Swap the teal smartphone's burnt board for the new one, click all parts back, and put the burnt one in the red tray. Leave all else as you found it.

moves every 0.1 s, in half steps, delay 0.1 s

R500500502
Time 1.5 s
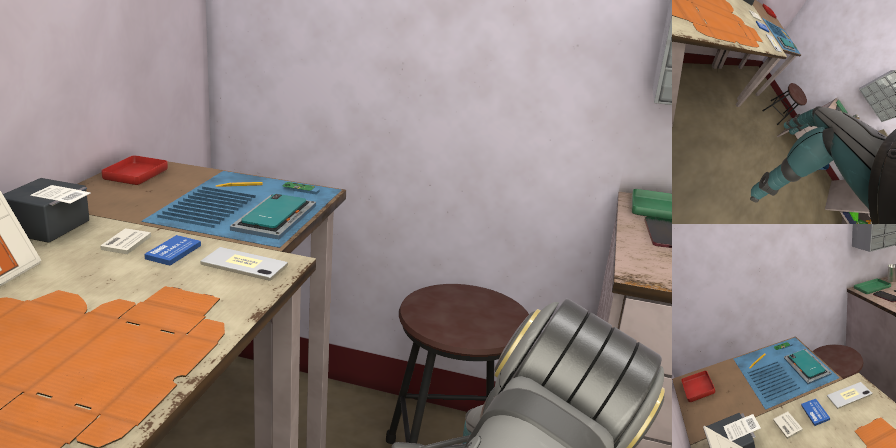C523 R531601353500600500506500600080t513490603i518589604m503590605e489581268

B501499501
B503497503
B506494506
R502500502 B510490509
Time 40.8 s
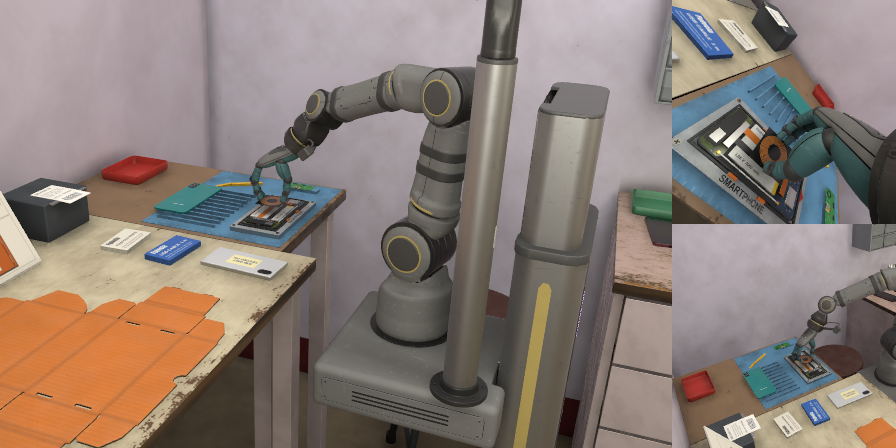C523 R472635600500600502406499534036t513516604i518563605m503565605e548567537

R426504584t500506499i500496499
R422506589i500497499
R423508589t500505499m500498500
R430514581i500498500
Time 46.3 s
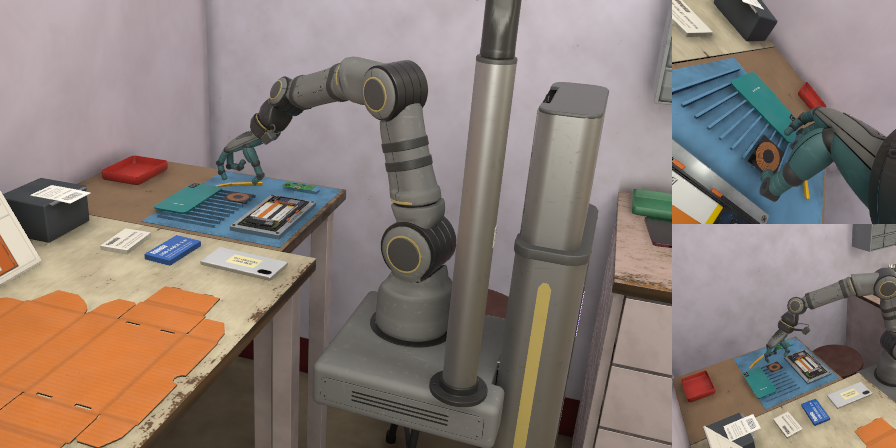C523 R454634617499600501406499534036t513506596i513574599m505536563e527569551

R555506387t500501499i500501500m500500499
R556508383494498499500t500504499i500498501m500500498
R554512392494500499500t500501500i500499499m500500499
R547518406494500499500t500503500i500496498m500500499
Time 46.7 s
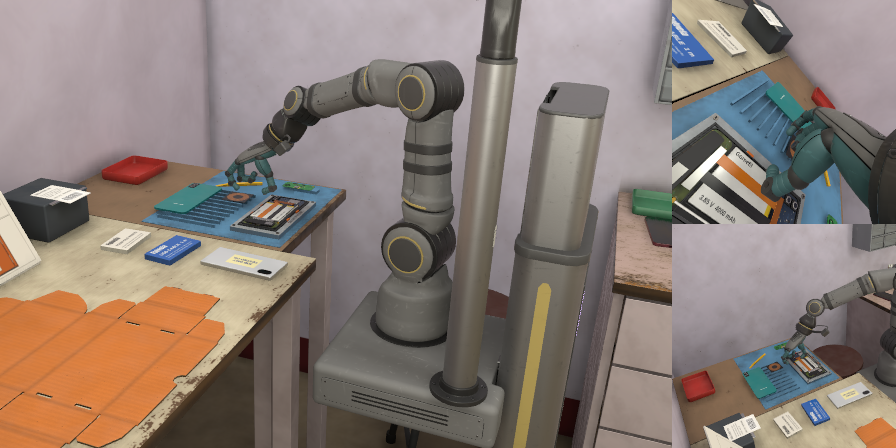C523 R462635601499600499406500534032t513509592i513571594m505537562e541566542

R534528431m500500497
R520540459
R508544482t500498499i500502499m500500502
R503538493
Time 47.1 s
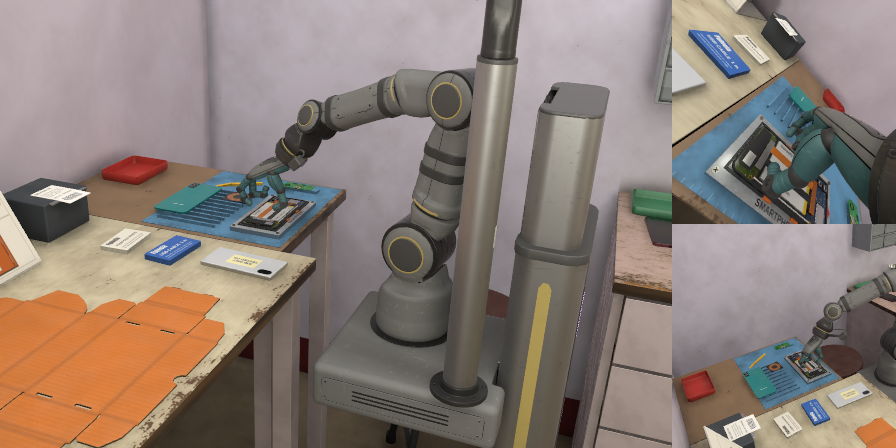C523 R469639588499600497406500534027t513512592i513567593m505537559e551568535

R500524498
hold
hold
hold
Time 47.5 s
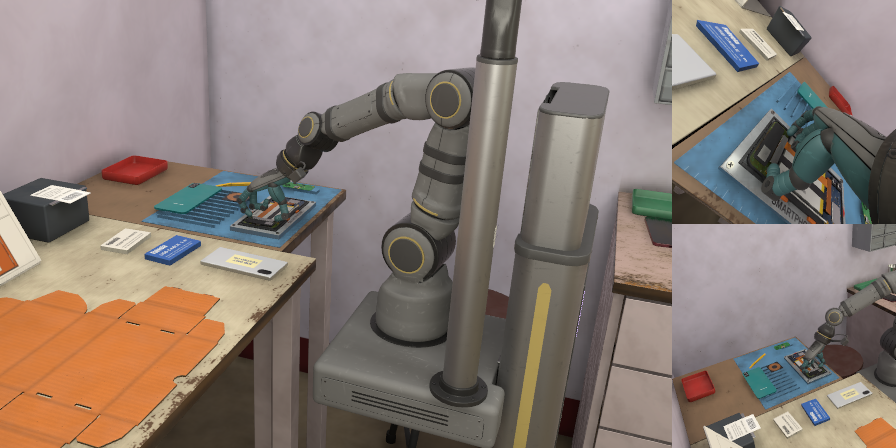C523 R469643587499600497406500534031t513510591i513570592m505537562e551567536

Rt500502500i500497500
Rt500505500i500495500
hold
Rt501506500i501495500
R500502502
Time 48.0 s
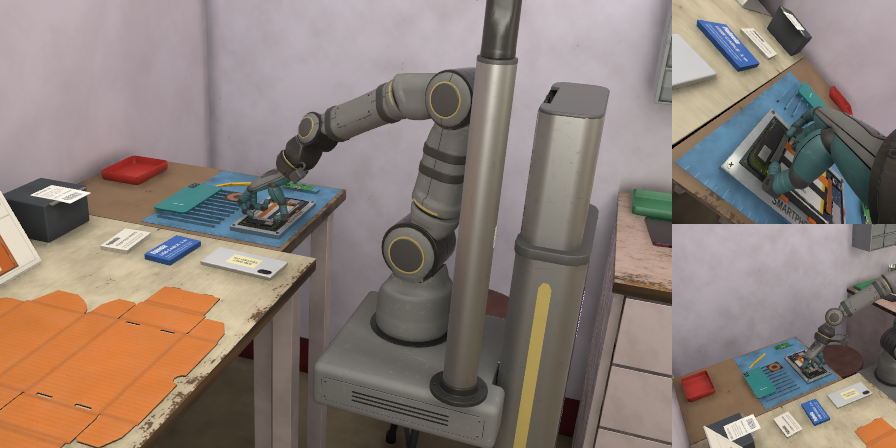C523 R469644587500600496406501534027t513512591i513566592m505537562e550567536

Rt500501499i500497499m500500499
Rt500503499i500496499m500500498
Rm500500497
Rm500500497
hold
Rm500500498
hold
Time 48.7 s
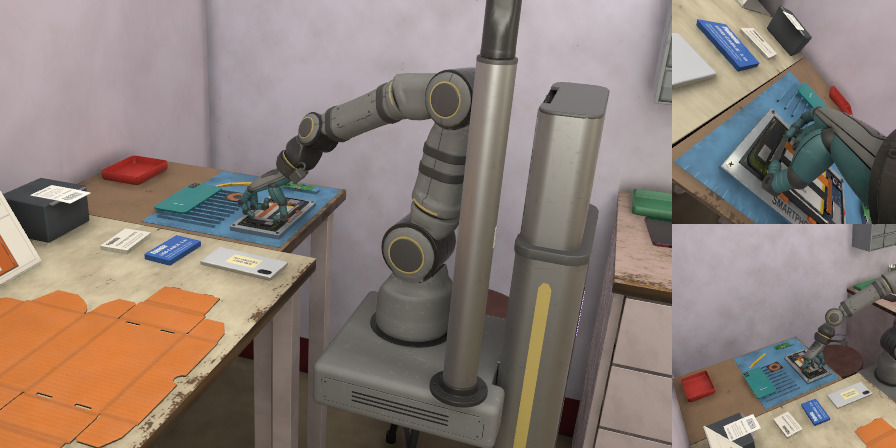C523 R469644587499600497406501534024t513513591i513565592m505537558e551567536

hold
hold
R498500500
hold
R498498502
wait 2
R500496502
Rt500505499i501495499m500500499
Rt500506499i501494499m500500498
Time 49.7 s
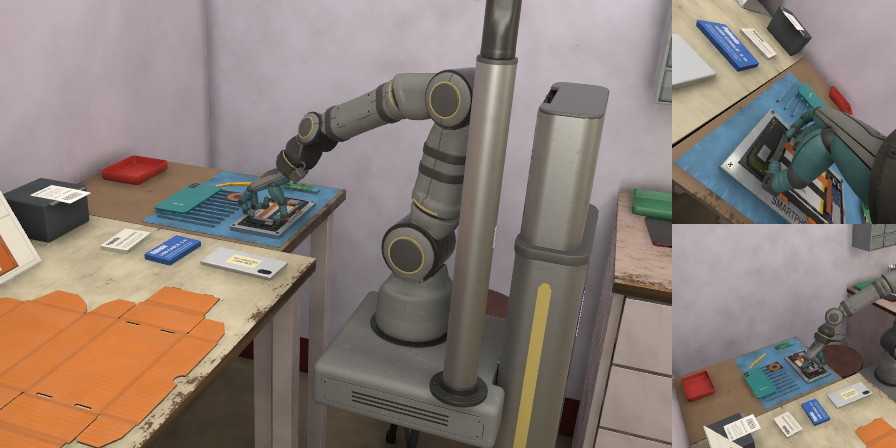C523 R469644587499600496406501534024t513513591i513564592m505537558e550567536

R498498500
R498498500t500507499i501492498m500501498
R498496500
Rt500509498i501491497m500501498
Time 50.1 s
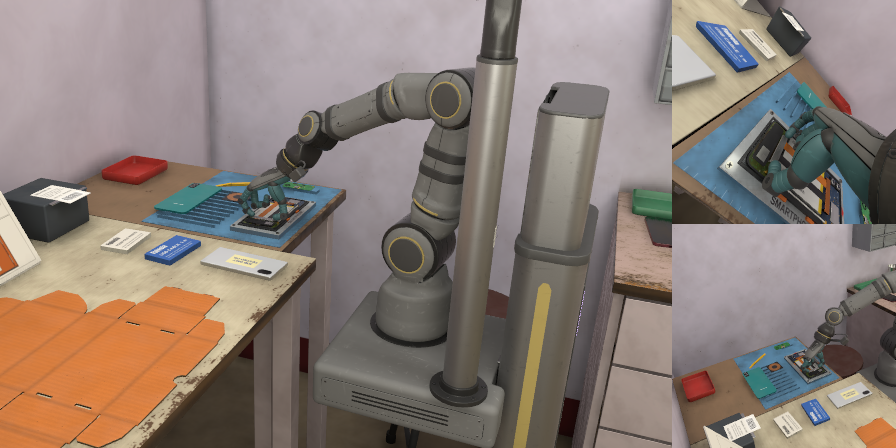C523 R469643587499600497406501534025t513513591i514564592m505537555e551567536

hold
R500496502
R500494502
R500490502
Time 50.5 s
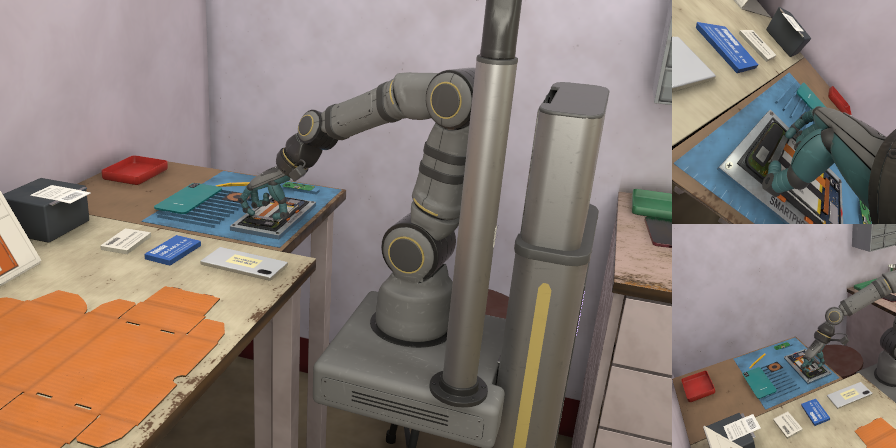C523 R469642587499600497406501534025t513513591i513564592m505538554e551567536

R498486500
R498482500
R498480500
R500484500
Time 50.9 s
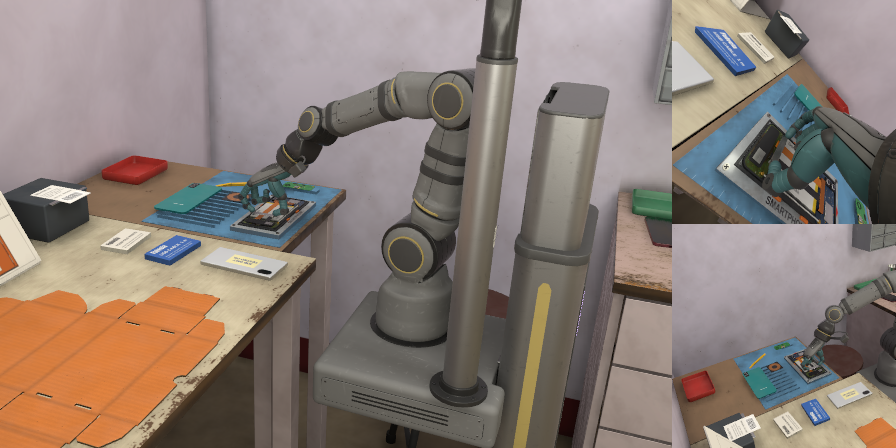C523 R469640587499600497406501534025t513513591i513564592m505538554e551568535

hold
hold
hold
hold
R493502485t500508498i501492497m500500499
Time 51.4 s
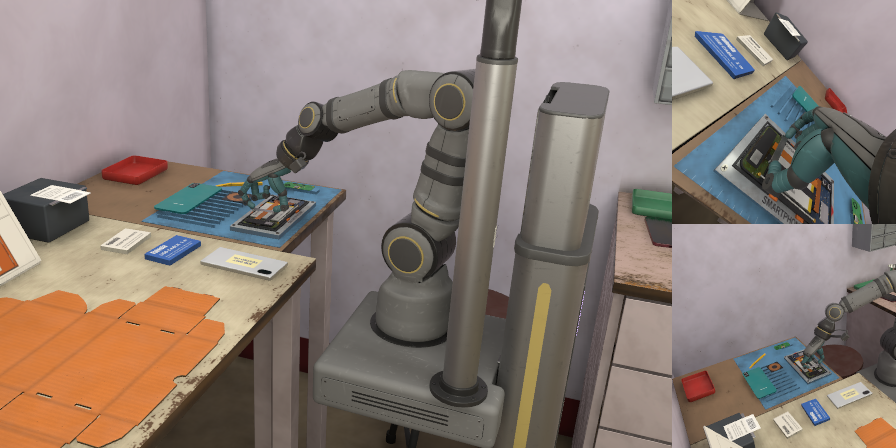C523 R469639587499600497406501534025t513513591i513564592m505538554e552568535

R487504468t500507498i501493498
R477508442500502500500t500506498i501494498
R471514426
R475528436
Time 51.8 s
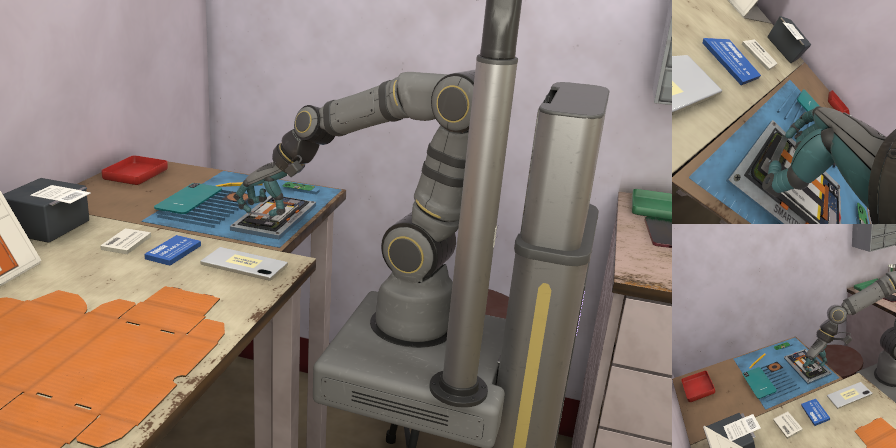C523 R467639582499600497406501534025t513514591i513564592m505538553e553568534

R485540458498502500500
R492540481t501505499i501494498
R497532495
R498518498500500500500t500504499
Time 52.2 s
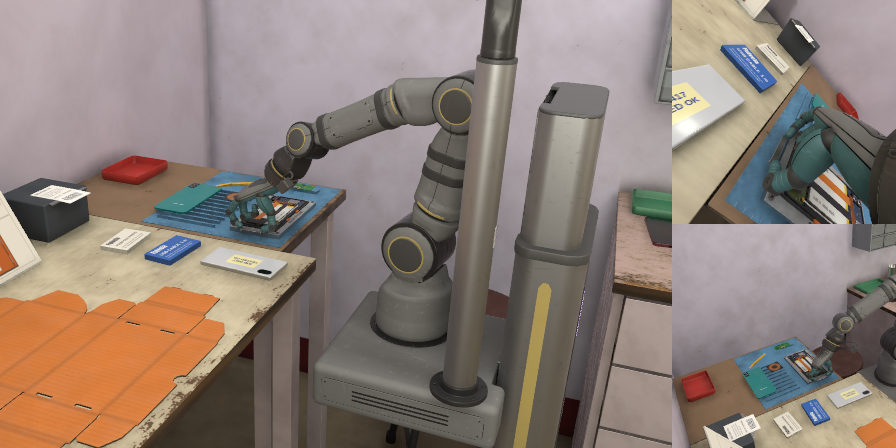C523 R465644575499600496406501535025t513514591i513565592m505538553e553568533

Rm500500501
hold
hold
Rt500503499i500496499
Rt500501500i500499500
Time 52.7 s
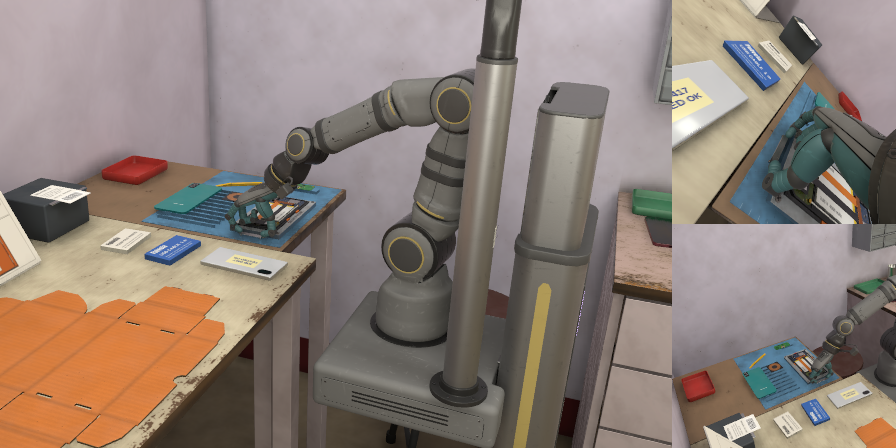C523 R464646575499600496406501535025t513514591i514564592m505538554e552568533

Rt500499500i500501500
Rt500498500i500502500
Ri500503500
Rt499496500i500505500m500499504
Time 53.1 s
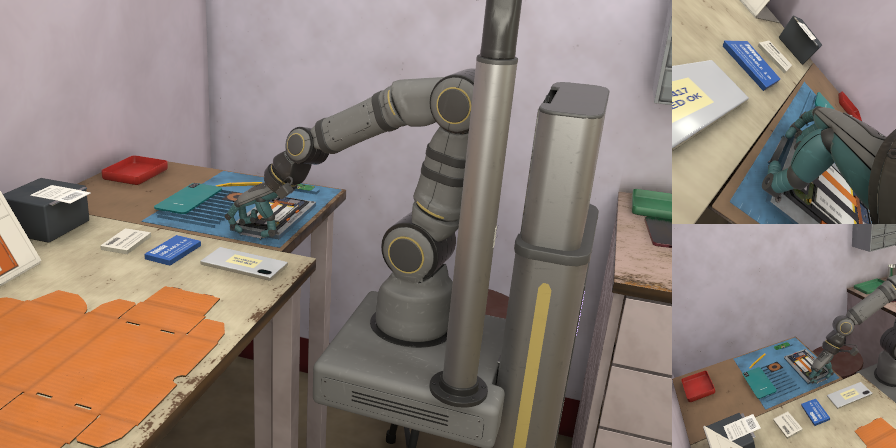C523 R464646575499600496406501535026t513513591i513565592m505538554e552568533

Rt499497500m500500505
Rt500498500m500500505
Ri499500500m500500504
Rm500499504
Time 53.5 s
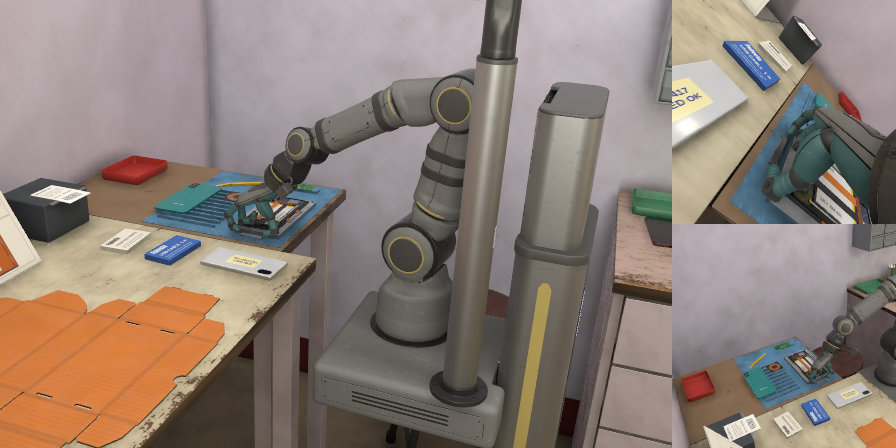C523 R464646575499600496406501535032t512509591i513570592m505537558e552568533

hold
R500498502
R500494502
R500484502
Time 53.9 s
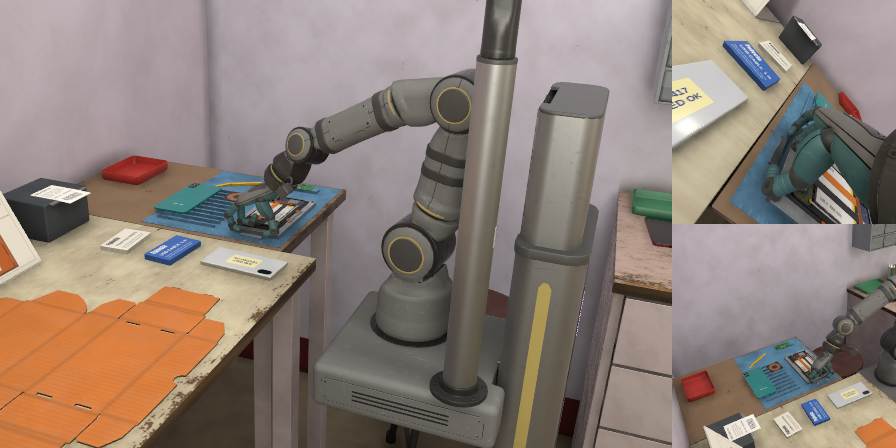C523 R465646575499600496406501535031t513509591i513569592m505536562e552568533

R498478500
R498480500
hold
hold
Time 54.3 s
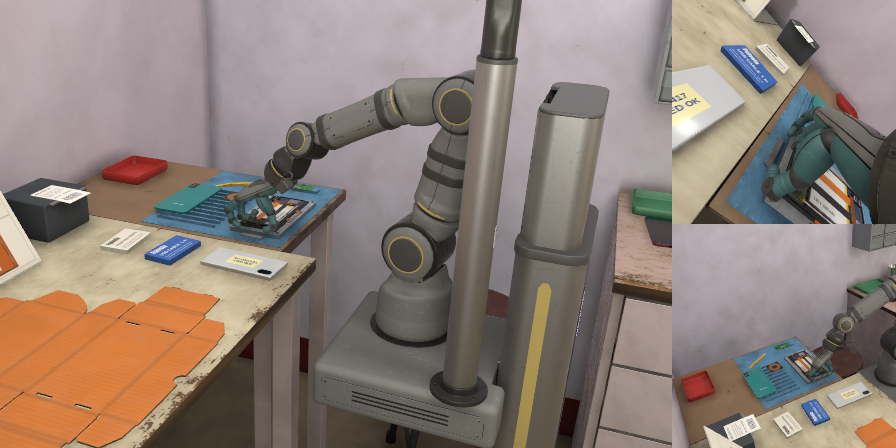C523 R465644575499600496406501535031t513509591i513569592m505536562e553568532

hold
hold
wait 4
R508492527
R519486557
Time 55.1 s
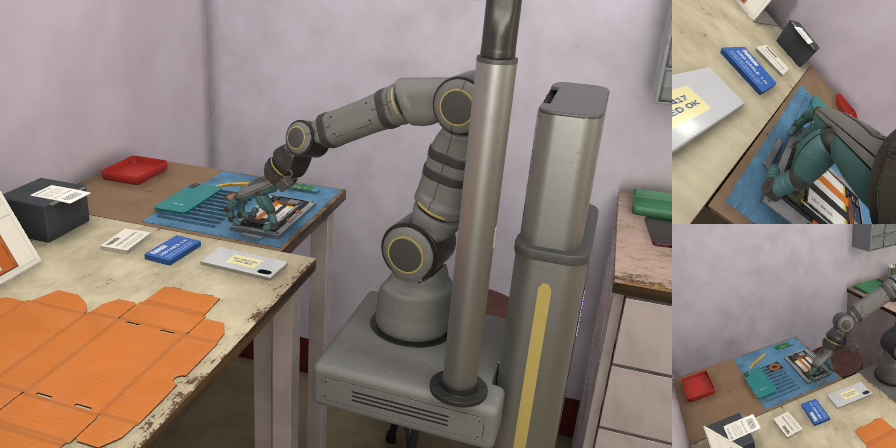C523 R465643575499600496406501535031t513509591i513569592m505536562e553568532

R533486593
R542490616500498500500
R548494631
R548498635
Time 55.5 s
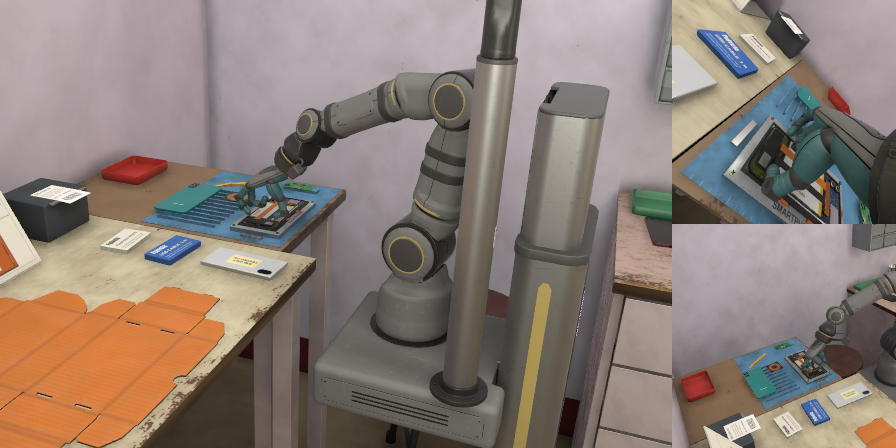C523 R469641588499600496406501535031t513509591i513569592m505536562e552568535

R546504625
R540510608
R527516576
R515518542
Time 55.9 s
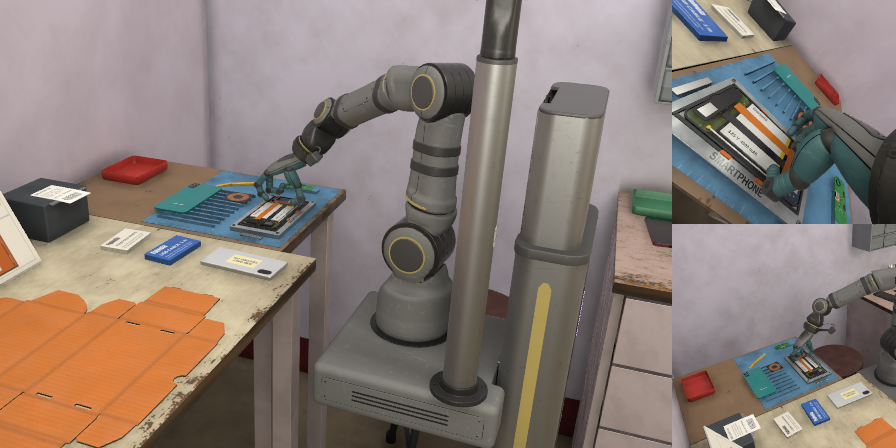C523 R475641605499600496406501534031t513509591i513569592m505536562e545567542

R506514517
hold
hold
hold
R498502500500498500500t499500500
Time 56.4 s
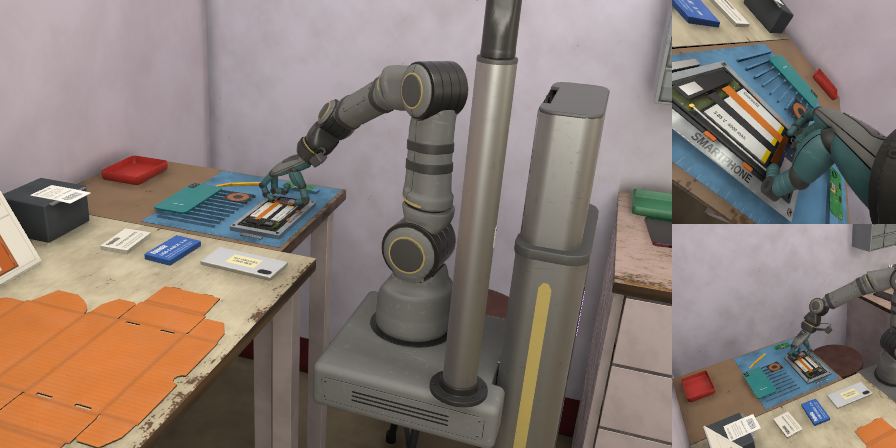C523 R478644610499600496406501534031t514509591i513569592m505536562e541566544

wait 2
R498502500500500500500
Rt498500500
hold
Rt499502500i500498500
Rt500504500i500496500
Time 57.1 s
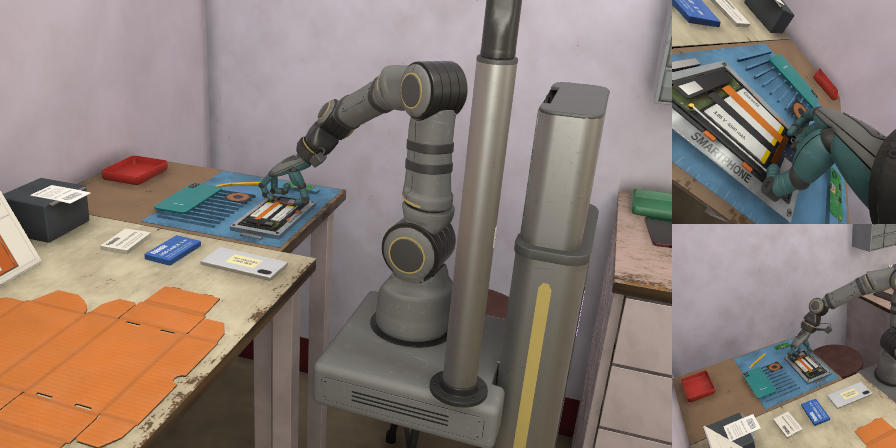C523 R477644610500600496406501534031t513509591i513569592m505536562e541567544

hold
Rt501505500i501495500
Rt501505500i501496500
Ri500500499
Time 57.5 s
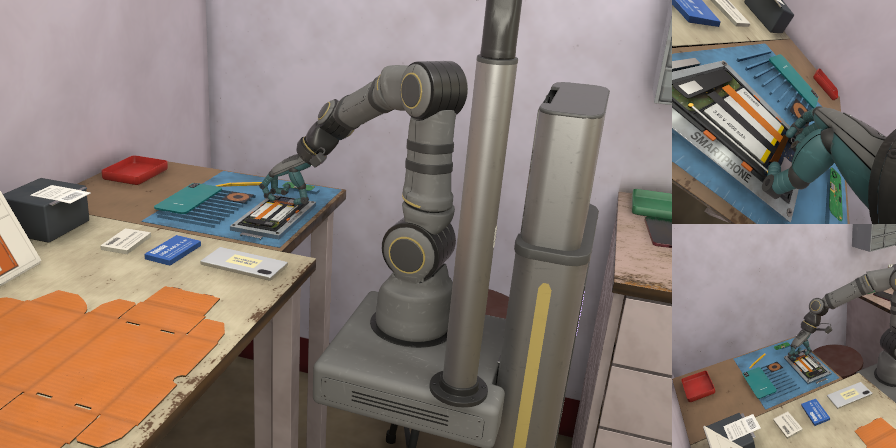C523 R477644610500600496406501534025t513513591i513565592m505536562e541567544

Rt500502499i500497499
Rt500503499i500495499m500500498
Rm500500497
hold
Rm500500497
hold
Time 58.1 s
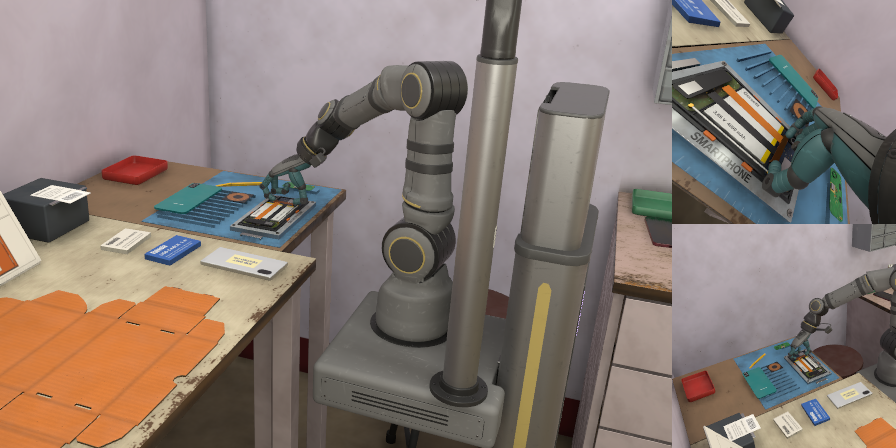C523 R477644610499600496406501534025t513513591i513564591m505537559e541567544

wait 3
R498500500
hold
R498498500
hold
R500496500
hold
R500496500t501505499i501495499m500500499
hold
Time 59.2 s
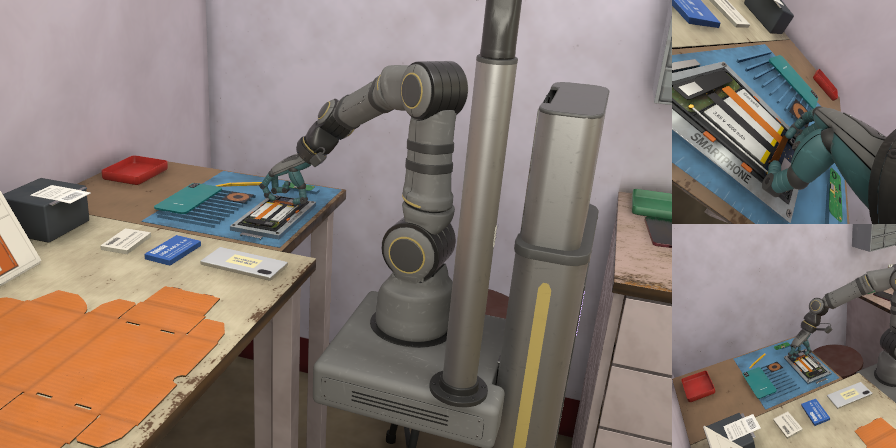C523 R477643610499600496406501534024t513513591i513564592m505537558e541567544

R498498500t500506499i501494498m500501498
Rt500507499i501493498
R498496500
Rt501508498i501491497m500500498
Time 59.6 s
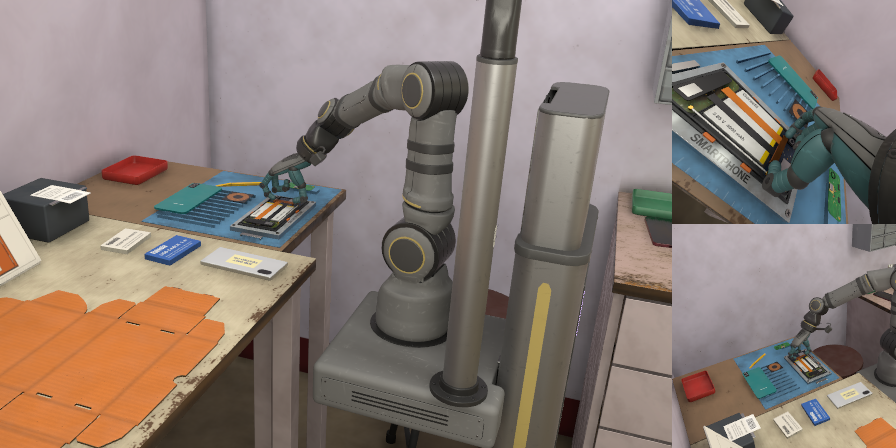C523 R477643610499600496406501534025t513513591i514564592m505537556e541567544

R500496500
R500494500
R500492500
R500488500
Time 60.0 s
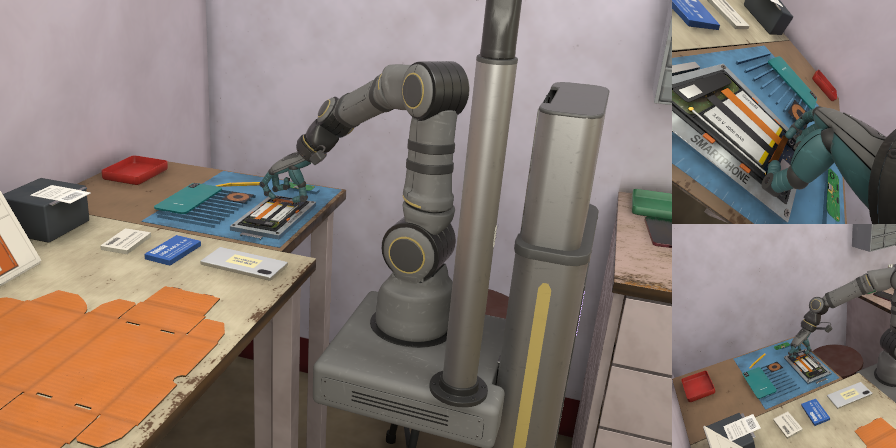C523 R477642610499600496406501534025t514513591i513564592m505537554e541566544

R498482500
R498480502
R500484502
R500490502t500509498m500501499
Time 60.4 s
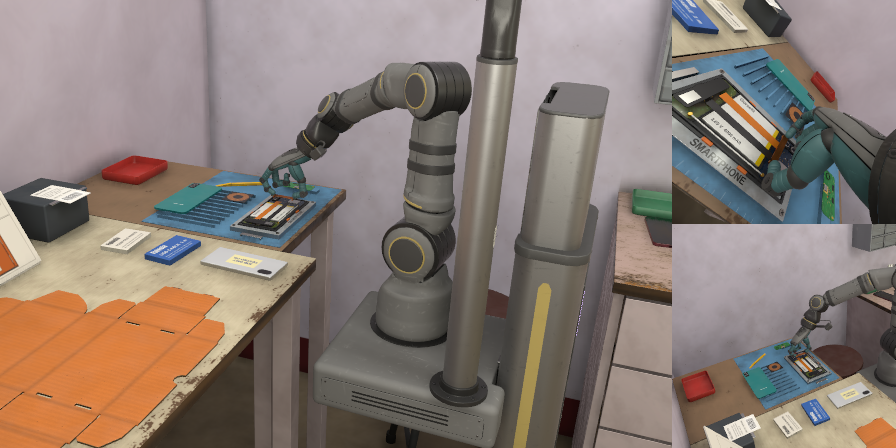C523 R477640610499600496406501534025t514513591i513564592m505537554e542566543

hold
hold
hold
R503500512
R508502527500498500500t500507498i501493498
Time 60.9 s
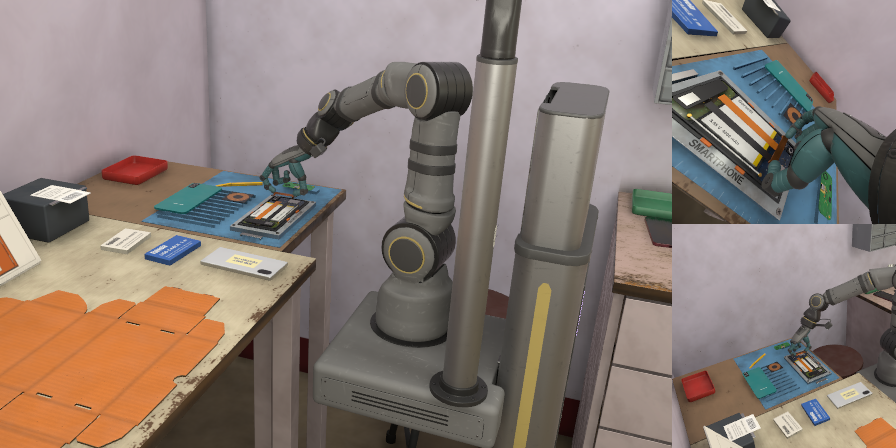C523 R477639610499600496406501534025t514513591i513564592m505538553e543566543

R518504551500496500500t500506498
R524506570500494500500i501494498
R525512576
R523522569502496500500t499505499
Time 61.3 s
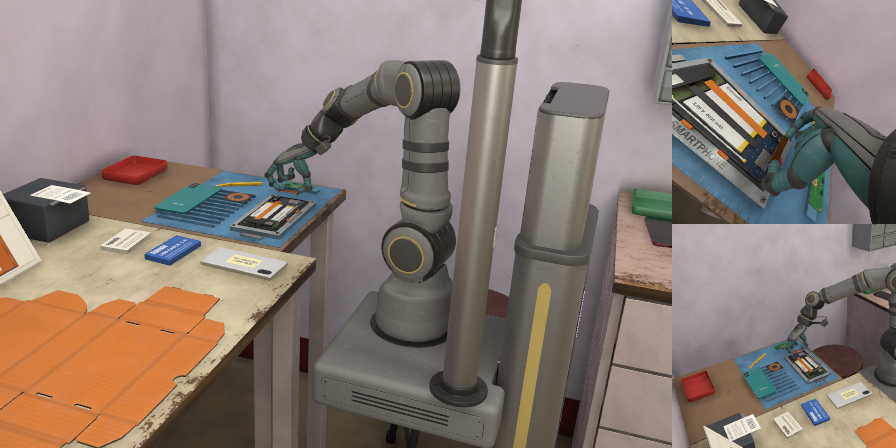C523 R480639618500600496405501532025t514514591i513565592m505538553e538567546

R514532546i501494499
R510538525
R502534510500500500500t500504499m500499500
R500524502
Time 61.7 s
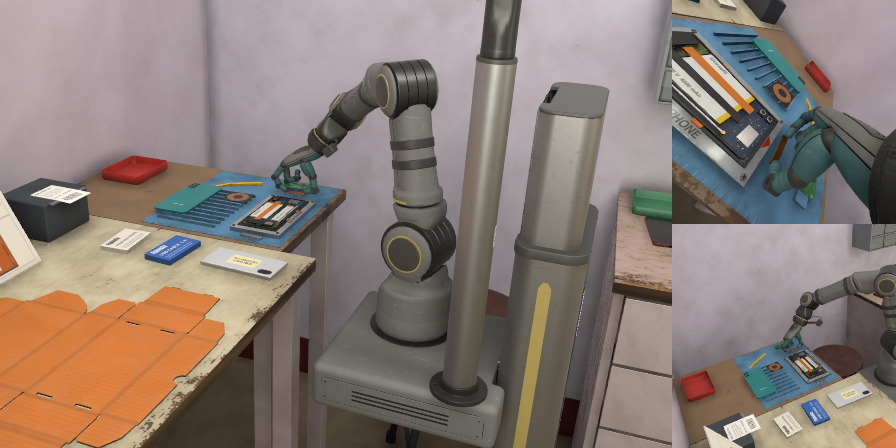C523 R482644625500600497405501531025t513514591i514564592m505538553e531568552

hold
R500506500m500500501
hold
hold
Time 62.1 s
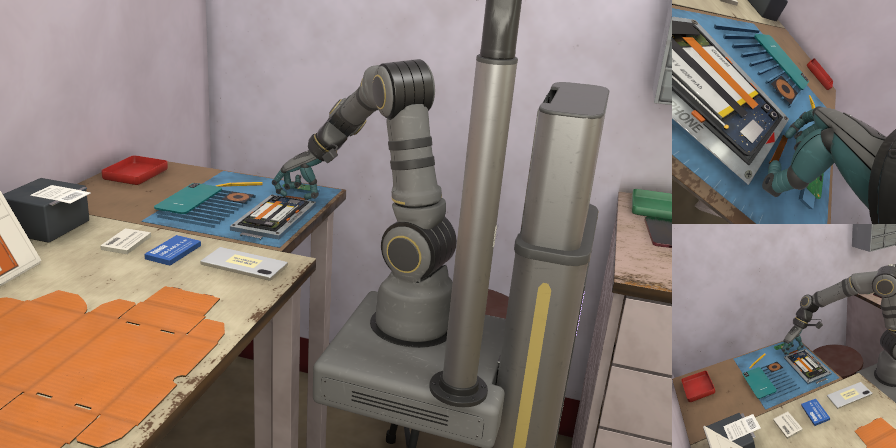C523 R483646625500600496405501531025t513513591i514564592m505538553e530568553

hold
Rt500503499i500496499
Rt500501500i500499500
Rt500499500i500501500
Rt499498500
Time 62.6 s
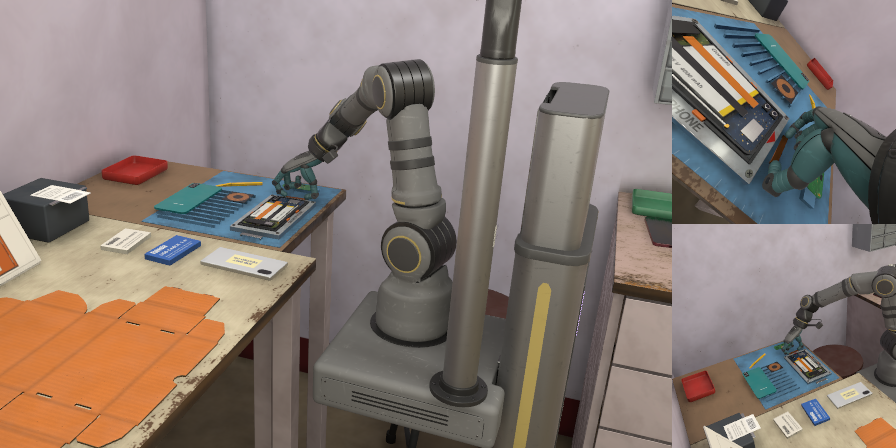C523 R483646625500600496405501531025t513513591i513564592m505538554e530568553

Rt499497500i500503500
Rt499496500i499505499m500499503
Rm500500505
Rt501499500m500500505
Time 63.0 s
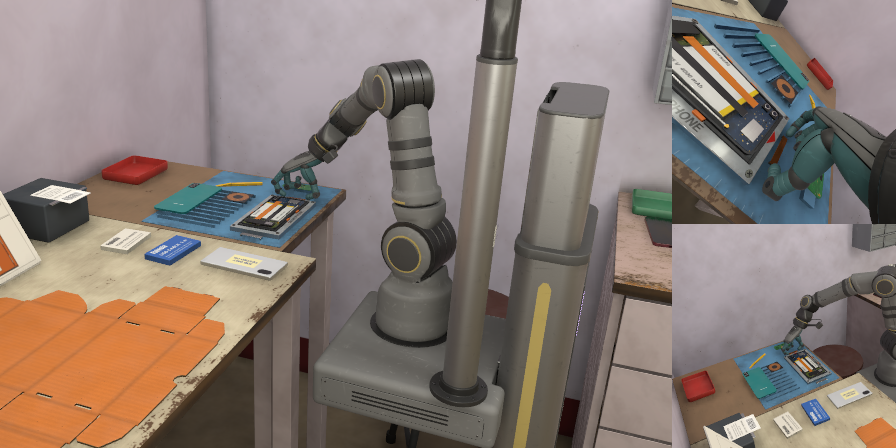C523 R483646625500600496405501531030t512510591i513568592m505537556e530568553

Rm500500505
hold
hold
R498496500m500500501
R498492500
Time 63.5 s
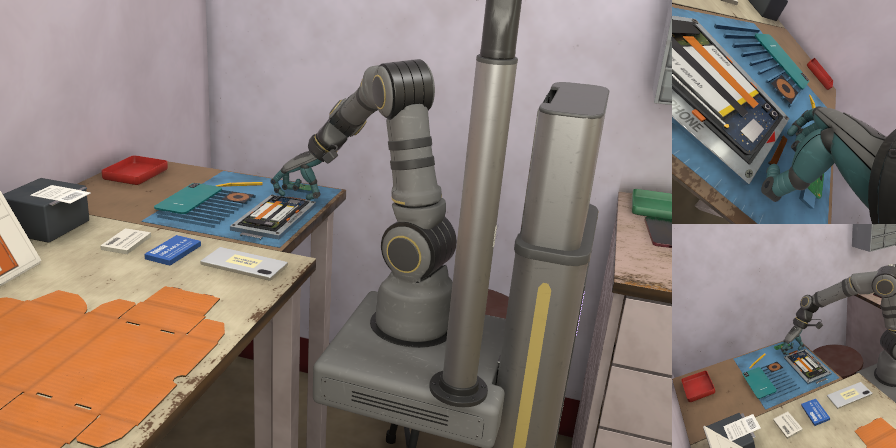C523 R483646625500600496405501531031t513509591i513570591m505537561e530568553

R498484500
R500478500
hold
R500488502
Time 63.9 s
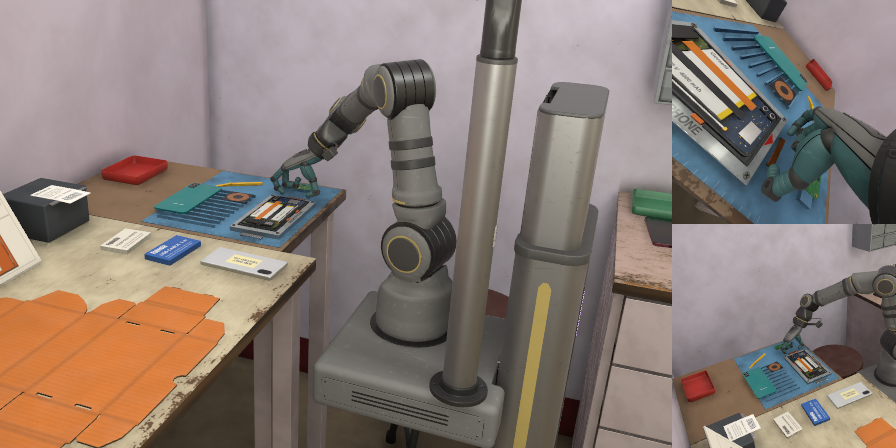C523 R482645625500600496405501531031t513509591i513570591m505537562e530568552

hold
hold
hold
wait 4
R496492491500490500500t501505499i501494500
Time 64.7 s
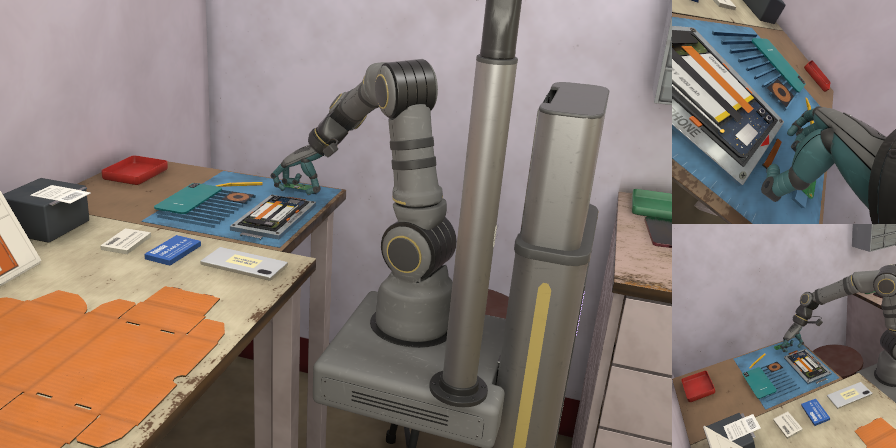C523 R483643625500600496405501531031t513509591i513570591m505537562e531568552

R493486479500480500500t501510499i501489500
R491486467500466500500t501511499i501488500
R489490459500458500500t500502500i500499500
R488496456500452500500t500502499i500500499m500500498
